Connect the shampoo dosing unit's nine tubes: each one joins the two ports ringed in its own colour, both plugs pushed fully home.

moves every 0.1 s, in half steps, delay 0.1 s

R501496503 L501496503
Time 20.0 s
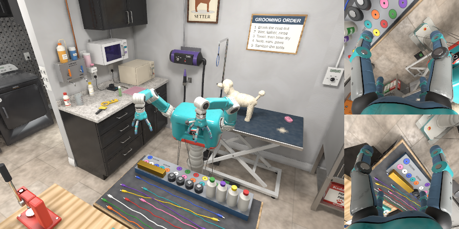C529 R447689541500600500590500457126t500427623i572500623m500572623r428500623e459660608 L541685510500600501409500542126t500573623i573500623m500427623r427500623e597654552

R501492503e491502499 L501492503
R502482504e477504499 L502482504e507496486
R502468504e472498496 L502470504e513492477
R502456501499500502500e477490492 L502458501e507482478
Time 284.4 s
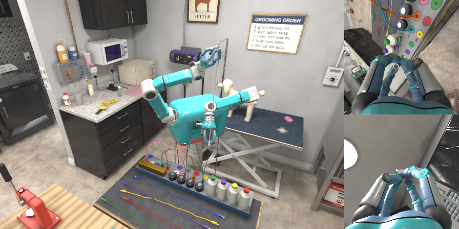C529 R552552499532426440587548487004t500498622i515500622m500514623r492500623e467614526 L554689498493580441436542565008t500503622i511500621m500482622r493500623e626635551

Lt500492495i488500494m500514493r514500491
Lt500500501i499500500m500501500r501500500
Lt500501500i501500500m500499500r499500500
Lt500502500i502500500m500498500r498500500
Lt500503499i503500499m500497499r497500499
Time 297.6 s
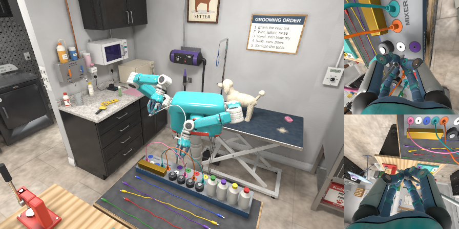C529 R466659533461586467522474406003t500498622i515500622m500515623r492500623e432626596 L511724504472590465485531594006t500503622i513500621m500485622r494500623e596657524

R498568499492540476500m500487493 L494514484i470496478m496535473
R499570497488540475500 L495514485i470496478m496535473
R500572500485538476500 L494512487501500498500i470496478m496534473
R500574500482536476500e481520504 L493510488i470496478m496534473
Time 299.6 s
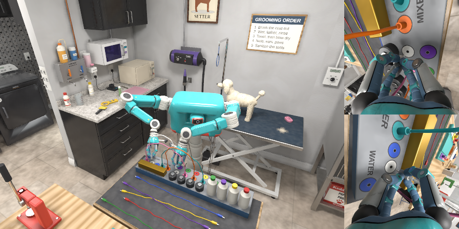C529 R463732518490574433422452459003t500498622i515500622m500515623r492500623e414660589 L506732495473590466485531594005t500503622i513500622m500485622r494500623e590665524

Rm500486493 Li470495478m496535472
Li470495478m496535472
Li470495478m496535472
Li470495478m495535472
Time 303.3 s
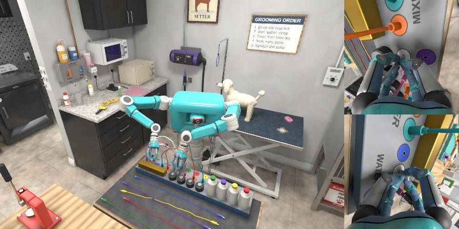C529 R463740518489572432423450459002t500499621i515500622m500515623r492500623e414666586 L507738496472590467485529594005t500503622i513500622m500485622r494500623e590669523

Li471494479m495535472
Li471494480m495535472
Li471494480m495535472
R499506502 L500506500i471494480m495535472
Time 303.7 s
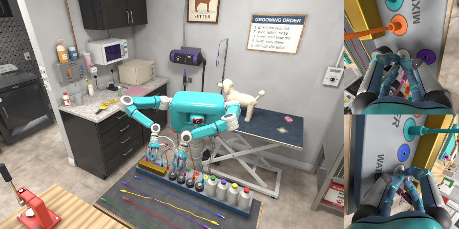C529 R463740518489572432423450460002t500499621i515500622m500515623r492500623e414666586 L507738496472590467485529594005t500503622i513500622m500485622r494500623e590669523

R502504501 L500512500i471494480m495535472
R502506501 L500514500i471494480m495535472
R502508501 L500514500i471494480m495535472
R500504500 L500504500i471494480m495535472
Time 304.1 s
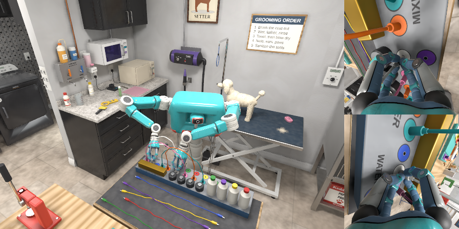C529 R464740518489573432423450460002t500499621i515500622m500515623r492500623e415666585 L507740496472590467485530594005t500503622i514500622m500485622r494500623e590670523

R500500500 L500500500i471494480m495535472
L500500500i472494480m495535472
Li472494480m494535472
Li472494480m494535472
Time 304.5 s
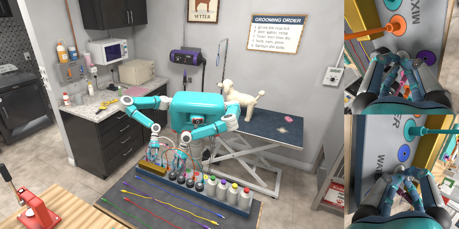C529 R464740518489573433423451459002t500499621i515500622m500515623r492500623e415665585 L507740496472590467485529594005t500503622i514500622m500485622r494500623e590670523

Li472494480m494535472
Li472494480m494535472
Rt500508495i486500493m500484492r517500490 Lt500481486i476497485m497530479r529500476
Rt500503498i494500497m500494497r507500496 Lt500492496i490498496m498513494r513500493
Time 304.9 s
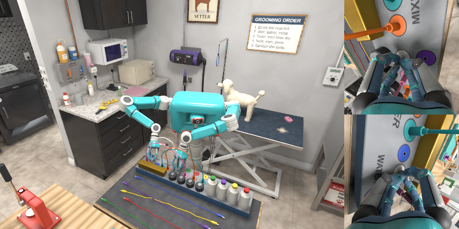C529 R464740518489573433423451459002t500499621i515500622m500515623r492500623e415665585 L507740496472590467485529594005t500503622i514500622m500485622r494500623e590670523

Rt500499500i501500500m500501500r499500500 Lt500501500i501500500m500499500r499500500
Rt500498500i502500500m500502500r498500500 Lt500502500i502500500m500498500r498500500
Rt500497500i503500500m500503500r498500500 Lt500503499i502500499m500498499r498500499
Rt500496500i504500500m500503500r497500500 Lt500503499i503500499m500497499r497500499
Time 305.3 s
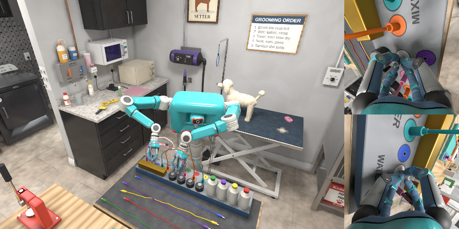C529 R464740518489573433423451459007t500497622i517500622m500517623r489500624e415665585 L507740496473590468485529594011t500506623i516500623m500482623r491500624e590670523

Rt500485501i512500500m500511500r490500499 Lt500513500i510500500m500490500r488500499
Rt500485501i513500501m500512500 Li512500501m500488501
Rt500488501i507500501m500507500 Lt500510501i508500501m500493501r491500500
Ri500500501m500501500 Li501500501m500500501
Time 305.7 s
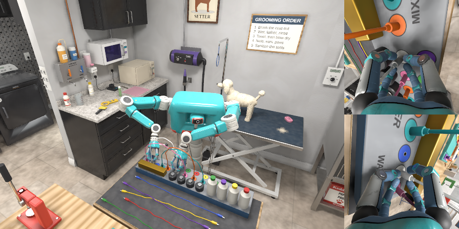C529 R464740518489573433423451459030t500483623i527500623m500526623r482500623e415666585 L507740495473591468485529594031t500518623i525500623m500473623r482500623e590670523

Rt500497500i495500500m500495500 Li496500500m500505500
Ri495500500 Lt500501500i494500500m500507500
R501498503i495500500m500495500
Rt500503499i496500498m500496498r505500498
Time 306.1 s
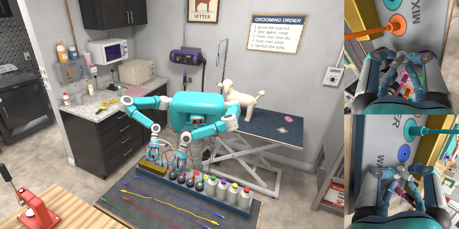C529 R464740518489573433423451459030t500480622i524500623m500523623r480500623e415665585 L507740496473591468485529594030t500520623i523500623m500477623r480500623e590670523

Rt500506498i492500496m500493496r510500496
R499496502503500499500t500499501i499500500m500499500r499500500 L501496503
R500492500507500500500 L501494503
R498484499518500498500 L500488500
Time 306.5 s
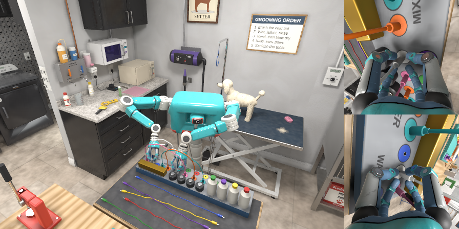C529 R464740518489575434423452458023t500483622i519500622m500519621r484500621e415664585 L507740496473591468485529594028t500520623i521500623m500479623r480500623e590670523

R498478496530500494500m500501501e516456498 L500482500
R498476496533502493500r499500501 L502482501498500499500
R501476496530500494500 L502484501
R500484500519500496500
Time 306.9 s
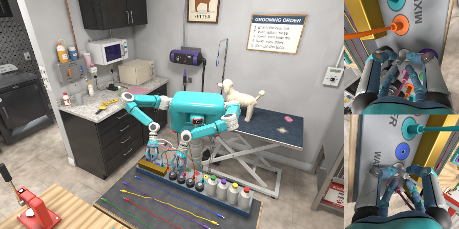C529 R463736518492587451421465450028t500480623i521500623m500521623r479500623e418656584 L507737496473591467485530594028t500521623i521500623m500479623r480500623e590668523

L500494500
L501496503
R502496501500500500500
hold
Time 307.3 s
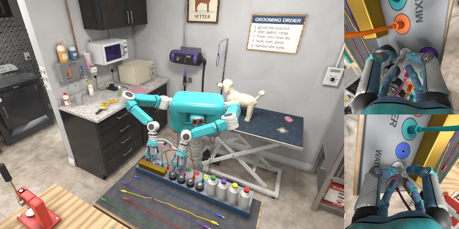C529 R463735518493590457421469448028t500480623i521500623m500521623r479500623e418655584 L507736496473591467485530594028t500520623i521500623m500479623r480500623e590668523

hold
R500498500t500504500i497500500m500497500r504500500 Lt500497500i497500500m500503500r503500500
R501500498t500505500i495500500m500495500r505500500 L499496502t500495500i496500500m500504500r505500500
R501500498t500505500r506500500 Li496500500m500505500r505500500
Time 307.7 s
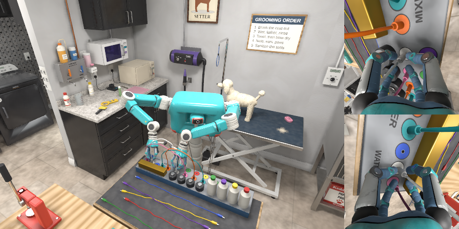C529 R463735517493590457421469448025t500481623i520500623m500520623r481500623e419656584 L507736495473591467485530594026t500519623i520500623m500480623r481500623e590668523

R501498498t500505500i495500500m500495500r506500500 Lt500495500i496500500m500505500r505500500
Rt500505500i495500500m500495500r506500500 Lt500495500i496500500m500505500r505500500
Rt500505500i495500500m500495500r506500500 Lt500495500i496500500m500505500r505500500
Rt500505500i495500500m500495500r506500500 Lt500495500i495500500m500505500r506500500
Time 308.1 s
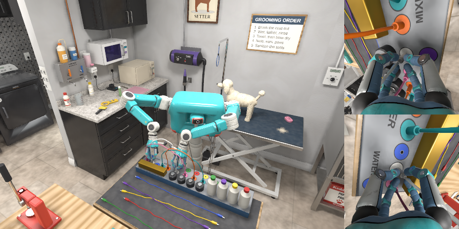C529 R463736517493590457421469448013t500488623i514500623m500514623r487500624e419656584 L507736495473591467485530594014t500513623i515500623m500486623r486500623e590668523

Rt500505500i495500500m500495500r506500500 Lt500495500i495500500m500505500r506500500
Rt500505500i499500500m500499500r506500500 Lt500495500i495500500m500501500r506500500
Rt500504498i494500497m500494497r507500497 Lt500495500i500500499r506500500
Rt500511494i483500491m500483491r517500490 Lt500495500i500500499r506500500
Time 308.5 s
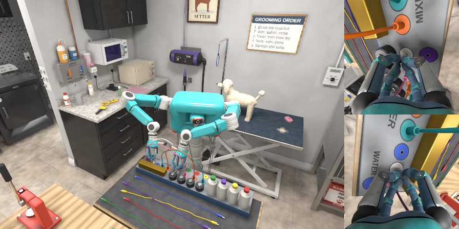C529 R463735517493590457421469448008t500492624i513500624m500513624r491500625e419656584 L507736496473590467485530594007t500508624i512500624m500488624r491500624e590668523

Rt500515491i477500487m500478487r522500485 Lt500493496i488500494m500513494r512500493
Rr521500486 Li488500495m500513494r511500493
Rt500513492i478500487m500478487r521500486 Lt500493496i488500496m500513495r511500493
Rt500513491i476500484m500476485r523500484 Lt500493496i488500495m500513494r512500493
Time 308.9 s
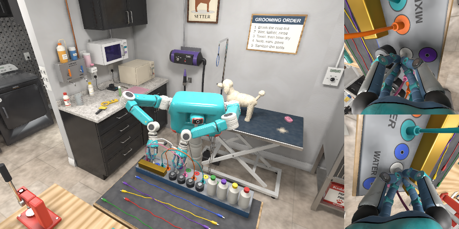C529 R464735517493590457421469448002t500496622i511500624m500510623r493500624e419656584 L507736496473590467485530594004t500506623i511500623m500489624r493500624e590668523

Rt500516489i472500480m500472480r528500479 Lt500492496i486500494m500514493r513500493
Rt500519486i468500476m500469476r531500475 L500508500t500491495i485500492m500515492r514500492
Ri468500475r531500474 L503518499i484500492m500517491r515500491
Rm500469475 L503528499t500490494i483500491m500518490r517500490
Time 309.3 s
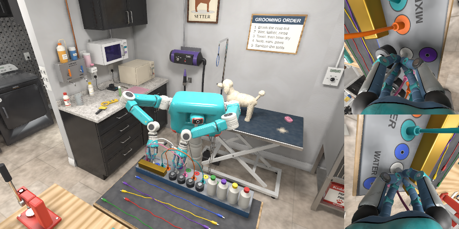C529 R464735517493590457421469448000t500496622i510500624m500510623r494500623e419656584 L507736495473590467485530594003t500505623i511500624m500489624r494500624e590668523

L503536499t500489493i482500489m500519489r518500489
R500506500 L500536500i480500488m500520488r519500488
R501512503 Lt500488492i479500487m500521487r520500487
R499524502 L500520500t500487492i478500487m500523486r521500486
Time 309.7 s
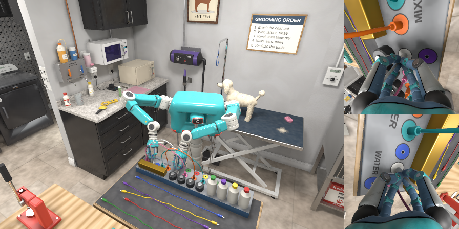C529 R464735518493590456421468448000t500496622i510500623m500510623r494500623e419656584 L507738496472590466485531594002t500504622i510500623m500489624r494500623e590669523

R497534501m500469476 L500514500i477500486m500524485r522500485
R499532502 L498510499t500486491i476500485m500525484r523500484
L500506500t500485490i475500484m500526483r524500483
R501518503 L500504500501500498500t500484489i474500482m500527481r525500481
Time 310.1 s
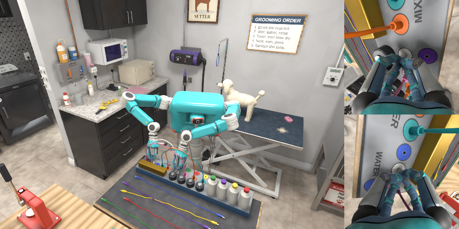C529 R464737518493589455421467449000t500497621i510500623m500510623r494500623e418657583 L507738496473590466485531594001t500504622i510500623m500490624r494500623e590669523

R499512502 Li473500481r526500480
R499508502 Lt500483488i472500480m500529479r527500479
R501502503 Lt500482487i471500479m500530478r528500478
Li470500478m500530477r529500477
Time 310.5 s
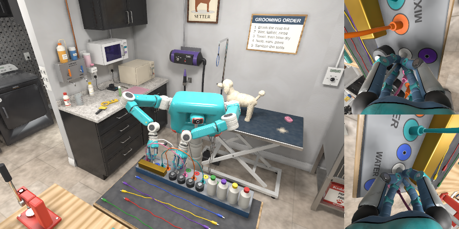C529 R464737518493589456421468448000t500497621i510500623m500510623r494500623e418657584 L507738496473590467485530594001t500504622i510500623m500490624r494500623e590669523

R502502501 Lt500481486i469500477m500531476r530500476
Lt500480485i468500475m500532474r531500474
Lm500532475
Rr530500475 Li469500476
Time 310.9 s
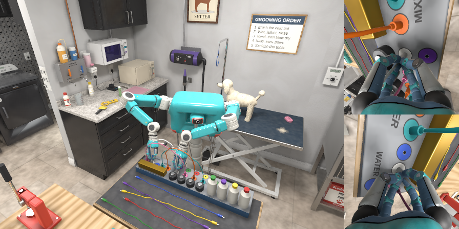C529 R464737518493590456421469448000t500497621i510500623m500510623r494500623e418657584 L507738495473590467485530594000t500504622i510500623m500490624r494500623e590669523

R502500501t500511491i476500483m500476483r522500483 L500502500t500489491i477500484m500523483r522500483
R502498501t500495498i495500494m500495494r503500494 L500498500t500507498i498500495m500502495r499500495
R502496501t500483501i510500499m500510499r486500499 Lt500520501i516500500m500484500r480500500
Rt500482503i513500500m500513500r484500501 Lt500523502i519500500m500481500r478500501
Rt500486503i514500501m500514501 L502494504i521500501m500480500
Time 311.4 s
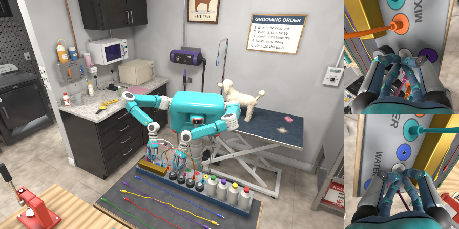C529 R464737517493590457421469448013t500487621i514500622m500514622r489500621e418657583 L507738495473591467485530594018t500515622i516500622m500484622r487500621e590669523

R499496504i508500501m500508501 L502496504i511500501m500490501
Ri502500500m500502500 Lt500503500i503500500
R499498504m500499500 L501498503m500500501
R503490514i499500500r499500500 L508490510m500501500
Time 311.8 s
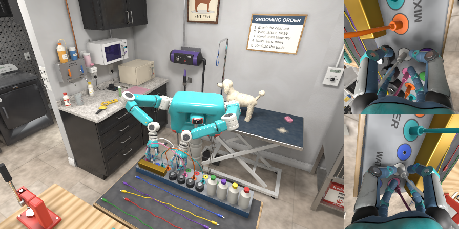C529 R464737518493590457421469448033t500478623i524500623m500524623r478500623e418657584 L507738495473590467485530594045t500528623i530500623m500470623r472500624e590669523

R504482527 L517480521i499500500
R505472547504498501500e493478529 L528470538
R504464563509498501500 L538460551499500502500
R493462579516496501500 L551448557
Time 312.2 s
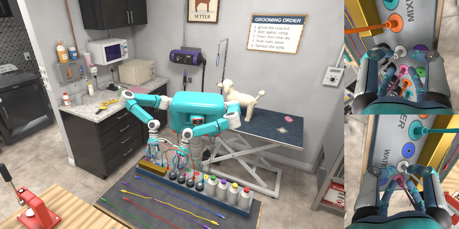C529 R464733525494591459421470446032t500478623i523500623m500523623r477500623e416653590 L512733501473590467485530594044t500528623i529500623m500471623r472500624e597662523

R479466589522494500500 L556438556496500502500e555438507
R458468585528492502500 L553426547496500502500
R440472573531490504500 L546416535496500502500
R427474564534490503500 L546410525496500502500
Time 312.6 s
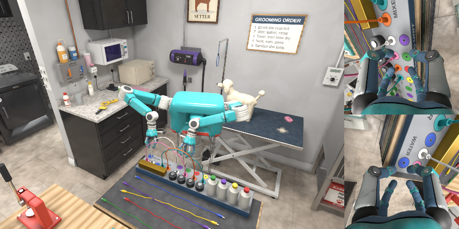C529 R458726544494597475424480438032t500477623i523500623m500523623r477500623e411651607 L523719512471589464484533593044t500528623i529500623m500471623r472500624e610649525

R421474558534490503500 L543408521498500503500
R417472553534490503500 L542406520498500503500
R417474550534488503500 L543406521496502502500
R413476548534488503500 L542408520495502504500e556456532
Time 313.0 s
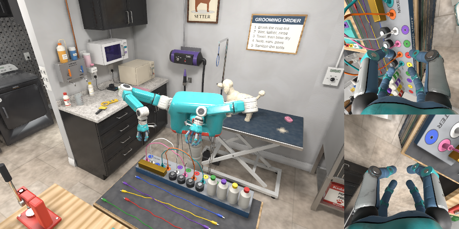C529 R440720557494600500430496429032t500477623i523500623m500523623r477500623e408654620 L533698516469587462484535592044t500528623i529500623m500471623r472500624e622639530

R414476547534490503500 L541410518495500504500
R415476545532490502500 L537418517496500502500
R416476543531490504500 L533428515497500501500
R423478540528490504500 L527440513499500502500
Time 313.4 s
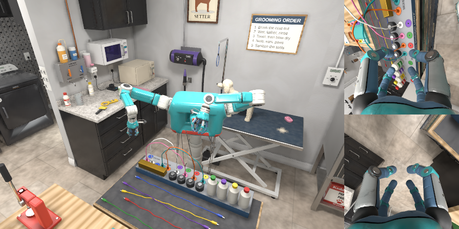C529 R421715568492597524436514425032t500477623i523500623m500523623r477500623e408656625 L541680520466585459484538591044t500528623i529500623m500471623r472500624e633632537

R432480534527492503500 L521450512498500503500
R445484529522494503500 L518462509
R456488524518494502500 L513474506
R465490517513496502500 L506484502
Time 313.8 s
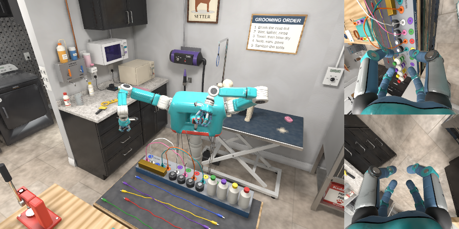C529 R407711576489591541440527425032t500477623i523500623m500523623r477500623e407657626 L546670522465584458483539591044t500528623i529500623m500471623r472500624e637630540

R475492512509496501500 L502494501
R488494507
R498496503502500501500
hold
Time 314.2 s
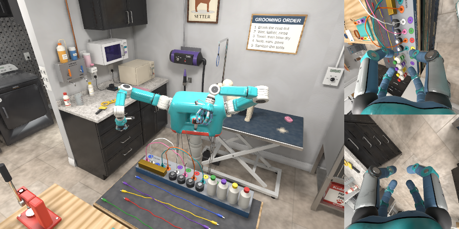C529 R403710578488588546441531425032t500477623i523500623m500523623r477500623e407657626 L546669522465584458483538591044t500528623i529500623m500471623r472500624e637630540

hold
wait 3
R500500500
hold
R499498502
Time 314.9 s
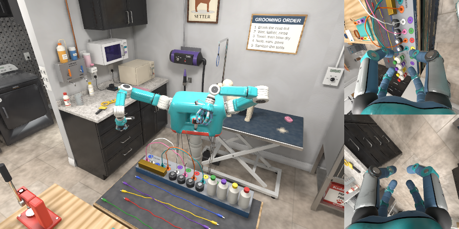C529 R403711578488588546441531425032t500477623i523500623m500523623r477500623e407657625 L546669522465584458483538591044t500528623i529500623m500471623r472500624e637630540

hold
hold
B500500502
B501500509
B503500520
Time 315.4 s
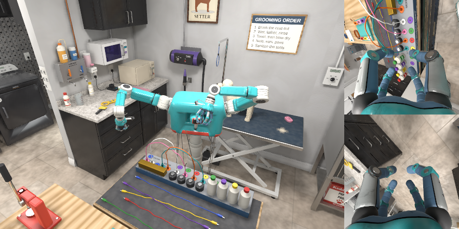C529 R403711578488588546441531425032t500477623i523500623m500523623r477500623e407657624 L546669522465584458483538591044t500528623i529500623m500471623r472500624e637630540

B505500533
R501498498 B507501543
R502498497 L503498499 B508502551
R502498497 B509503559
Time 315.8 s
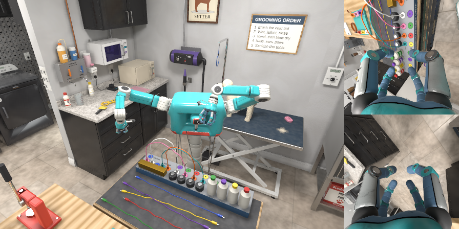C529 R407710560483588545449531420032t500477623i523500623m500523623r477500623e406657604 L555669520470584454474539588044t500528623i529500623m500471623r472500624e645630548

B511505565
L501498498 B512507567
R502498497 B512508567
B513510567
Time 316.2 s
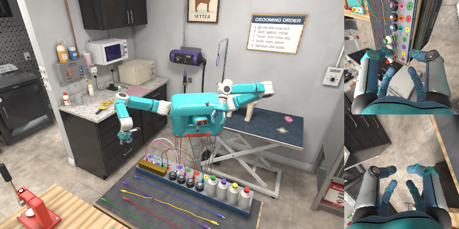C529 R421710525474588540468531411032t500477623i523500623m500523623r477500623e411657566 L575669518480584449455538581044t500528623i529500623m500471623r472500624e657630567

B513513563
L502498501 B513515559
B513517556
B513519550
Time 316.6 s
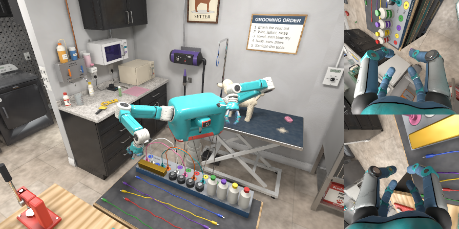C529 R446710490465588532491531405032t500477623i523500623m500523623r477500623e426657528 L597669521493584446437539567044t500528623i529500623m500471623r472500624e664630587

R499498502 B512520545
B510522538
B508524530
R499498502 B507526519
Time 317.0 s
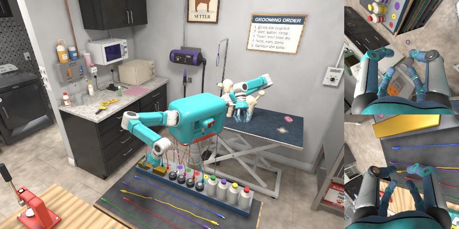C529 R470710466459588525509531405032t500477623i523500623m500523623r477500623e443657501 L613669525504584445425538554044t500528623i529500623m500471623r472500624e666630603

B505527509
R497498501 L498498499 B502529499
B499529496
hold
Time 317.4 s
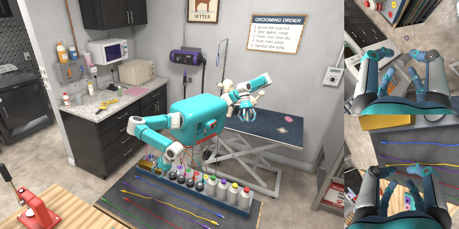C529 R479711459458588523513531406032t500477623i523500623m500523623r477500623e446657496 L618670525506584446422538550044t500528623i529500623m500471623r472500624e667630604

hold
hold
hold
hold
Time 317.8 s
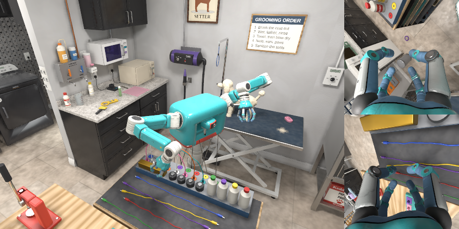C529 R477711460458588523513531406032t500477623i523500623m500523623r477500623e446657497 L617669525506584446423538550044t500528623i529500623m500471623r472500624e667630604

hold
R483502496501500498500 L485498497 B500500500
R465508491504502498500 L469498492498500499500
R443516484508502498500 L450498481
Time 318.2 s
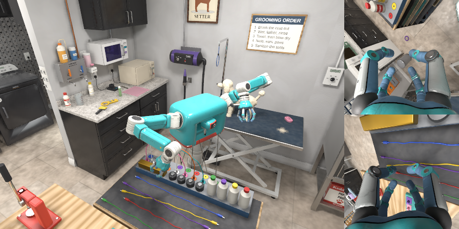C529 R474711460459588524512531406032t500477623i523500623m500523623r477500623e444658498 L615669524506584445423539551044t500528623i529500623m500471623r472500624e666629600

R429518480508502498500 L434496483497500501500
R420520476508502498500 L423494483496500499500
R412522473510502499500 L417496477496500499500
R408526473508500505500 L416498471496500499500e433480453
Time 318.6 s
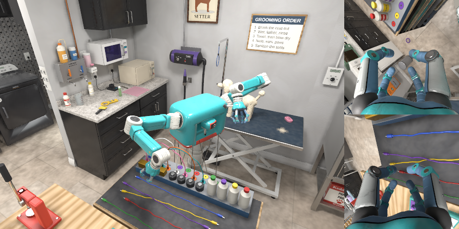C529 R459716455461587531511538408032t500477623i523500623m500523623r477500623e442660499 L601669520507582444423540550044t500528623i529500623m500471623r472500624e654625590

R406526476508498510500 L418498472e432482458
R406524479504496512500 L428496479496502499500e439488465
R404524478501496513500 L437496483
R406524476502494511500 L449498483
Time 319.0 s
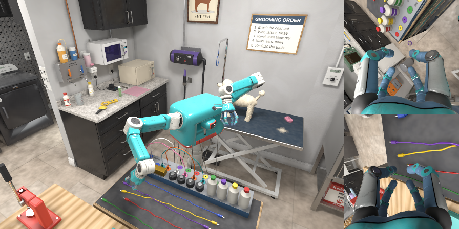C529 R438722449454582535510543410032t500477623i523500623m500523623r477500623e443661498 L584669514507581442423542549044t500528623i529500623m500471623r472500624e641622583

R408526476502492511500 L458498487
R414532477501492510500 L469498492497500501500
R418538482501494510500 L479498496
R436546489502496508500 L489496498
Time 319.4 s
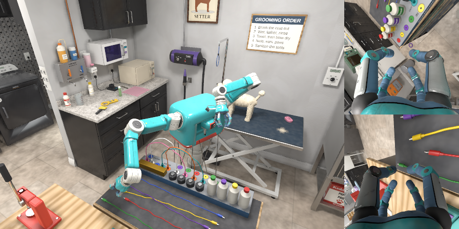C529 R418729444446577534511546412032t500477623i523500623m500523623r477500623e445664494 L576669511507580441423542548044t500528623i529500623m500471623r472500624e634622579

R454552494501496506500
R472550498499496504500 L500498500
R483542503
R491532503
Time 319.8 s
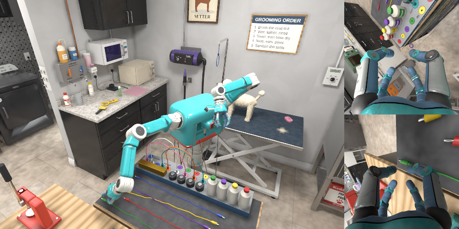C529 R409740443442574533511547413032t500477623i523500623m500523623r477500623e448669490 L575669511507580441423542548044t500528623i529500623m500471623r472500624e634622579

R493522503500500500500
R498510503
hold
R499498502
